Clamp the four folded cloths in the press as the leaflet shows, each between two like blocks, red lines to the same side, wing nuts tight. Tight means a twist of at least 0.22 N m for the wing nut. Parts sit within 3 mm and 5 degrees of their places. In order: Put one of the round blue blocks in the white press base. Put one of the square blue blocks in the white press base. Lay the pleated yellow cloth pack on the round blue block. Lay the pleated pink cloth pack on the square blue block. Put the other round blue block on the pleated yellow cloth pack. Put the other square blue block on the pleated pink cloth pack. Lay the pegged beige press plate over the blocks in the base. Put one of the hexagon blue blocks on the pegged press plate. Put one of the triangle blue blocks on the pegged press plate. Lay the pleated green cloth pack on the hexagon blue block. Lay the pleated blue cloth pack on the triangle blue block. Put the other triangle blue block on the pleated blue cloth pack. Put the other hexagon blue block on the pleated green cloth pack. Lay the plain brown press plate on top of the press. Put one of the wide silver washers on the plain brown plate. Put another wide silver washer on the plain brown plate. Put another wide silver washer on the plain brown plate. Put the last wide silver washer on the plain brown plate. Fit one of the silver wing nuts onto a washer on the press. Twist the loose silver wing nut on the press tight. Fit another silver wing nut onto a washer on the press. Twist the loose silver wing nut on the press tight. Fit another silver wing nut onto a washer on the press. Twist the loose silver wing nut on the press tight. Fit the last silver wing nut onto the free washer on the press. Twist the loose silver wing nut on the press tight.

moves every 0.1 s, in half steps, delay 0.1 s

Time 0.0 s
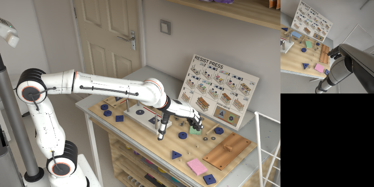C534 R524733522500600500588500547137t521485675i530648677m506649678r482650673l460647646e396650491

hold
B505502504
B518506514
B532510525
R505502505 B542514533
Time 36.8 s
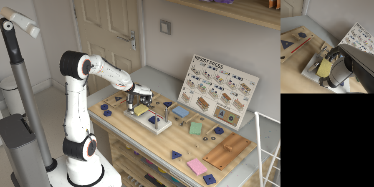C534 R482778629500600500573499569091t521511677i534622678m509623678r486559582l469558574e427651527

R500480498r500498510l500499505
R500488498m500499500l500499503
Rr500499507l500500502
Rl501500502
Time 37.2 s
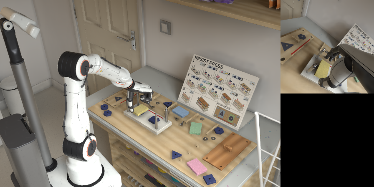C534 R482775629500600500573500569091t521511677i534622678m509622678r486557592l469556580e426651525

Rl501500502
R501496496t500502500i500497500m500497500l501499504
R507484484500502500500t500508500i500492500m500495500
R517468469t500510500i500495500m500495500l500500502
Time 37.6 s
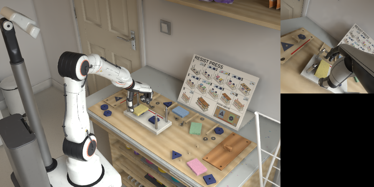C534 R483773627500600500573500568081t521515677i534617678m509618678r486557594l470555585e426651524

R532448448500504500500t500504500i500495500m500495500
R544434427500506500500t500503500i500496500m500495500
R552426416500506500500i499498500m500499500
R554430412498506500500t501513499i499494500m500495499r500500497l501501498
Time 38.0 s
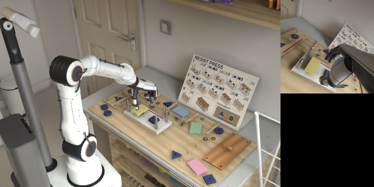C534 R491761614501600501576499566073t521520677i534613678m509614678r486557594l470555585e419650510

R559446405498508500500t500501500i500499500m500499500r499500500l501500500
R562468402498508500500t500509499i500494499m500493499r500500498l500500498
R565496397498506500500t500494500i500502500m500501500r500500502l500500501
R567520395496506501500i500502500l500500501
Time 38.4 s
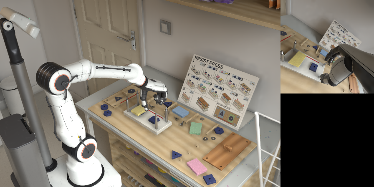C534 R504753593500600502579499562061t522527676i533609678m509609677r486557592l470556583e410651503

R567534395496508499500m500503501
R565536395498508498500t500498500
R567536393498508498500
R567536395498508498500
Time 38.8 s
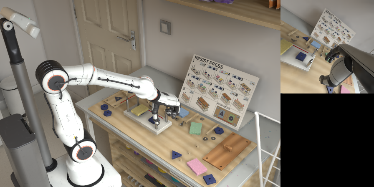C534 R518761571500600502582499558070t522521676i533612678m509612678r486557594l470556585e411650507

R567538393496508499500
R565538393496508499500
R565536393496508499500
R565536395498508498500
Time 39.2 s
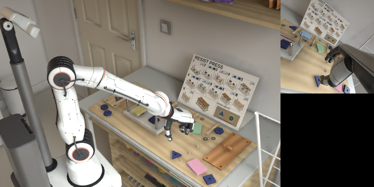C534 R532768548499600501585500553070t522521676i533612678m509612678r486557594l470556585e420650512

R565536395498508498500
R563536398498506498500
R552534414498506498500
R541534432496506499500
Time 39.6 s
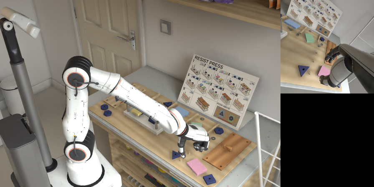C534 R546777525499600501587500549070t522521676i533612678m509612678r486557594l470556585e436651511

R527532457
R514528477498502498500
R503516491
R500504498
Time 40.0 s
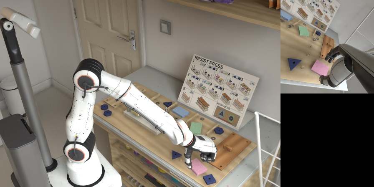C534 R549782521500600500588500548070t522521676i533612678m509612678r486557594l470556585e443653509

hold
hold
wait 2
R498500502
R496500503
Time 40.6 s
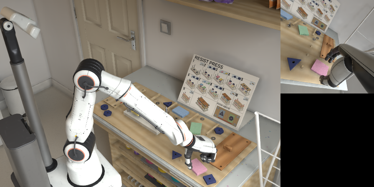C534 R549781521500600500588500548070t522521676i533612678m509612678r486557594l470556585e442653509

hold
hold
hold
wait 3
R500516500
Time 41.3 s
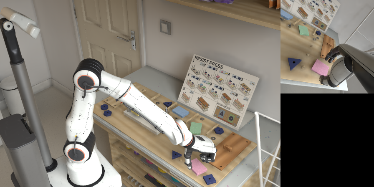C534 R549782521500600500588500548070t522521676i533612678m509612678r486557594l470556585e442653509

R500532502500502500500
R498536502
R498526500
R498514498
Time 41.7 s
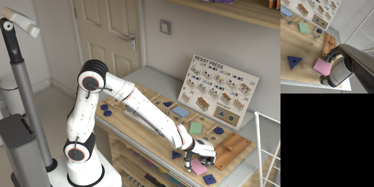C534 R549788521500600500588500547070t522521676i533612678m509612678r486557594l470556585e447654509

hold
hold
hold
Rt500506500i500495500m500494500
Rt500511500i500489500m500489500
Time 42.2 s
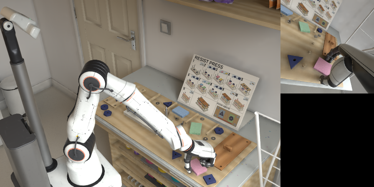C534 R549789521500600500588500547070t522521676i533612678m509612678r486557594l470556585e447654509

Rt500505500i500498500m500498499r500500499
Rt501514498i500494499m500494498r500500496l501500497
Rt502525495i499489498m500489497
Rt502532492i498484497m499484496r500500496l501501496
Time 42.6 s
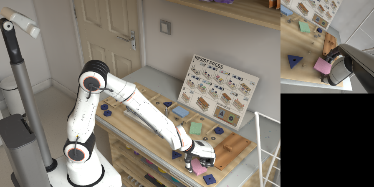C534 R549789521500600500588500547053t522531676i534605678m509605677r486557591l470556582e447654509

Rr500500496l501501496
Rt502532492i498483497m499484496r500500496
Ri499483497r500501496l501501497
Rr500501496l500501497
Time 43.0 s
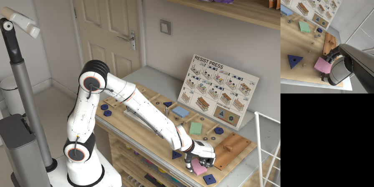C534 R549789521500600500588500547052t522531676i533605678m508605677r486557587l470557578e447654509

Rt502530492i499484497r500501496l500501497
R498488500t502528493i499485497m500486496r499501496l500501497
R498470502t502527493i499486497r499501497l500501497
R492448514500490500500t501524495i499487498m500488497r499501497
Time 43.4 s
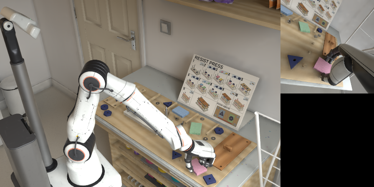C534 R549786521500600500588500547052t522531676i534604678m509604677r486558581l470559574e445653509

R480430536500472500500r500502498l500501498
R468432560500460500500
R457446581500454500500r500502499
R453458589500452502500
